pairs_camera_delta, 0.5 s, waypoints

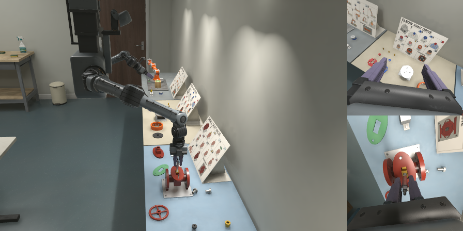R 24 275 1503, -3 91 42, 99 -1 10, 22. L -211 -350 2295, 66 45 60, 47 38 -80, 94. Base. Camera 1856, 3 -91 -42

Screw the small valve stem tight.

R: position x=-1 y=+0 z=+0 rotation rx=+0.0 ry=+0.1 rz=+0.1 grip=-22 | L: position x=+0 y=+0 z=+0 | base forward=+0 left=+0 turn_left=+0.0
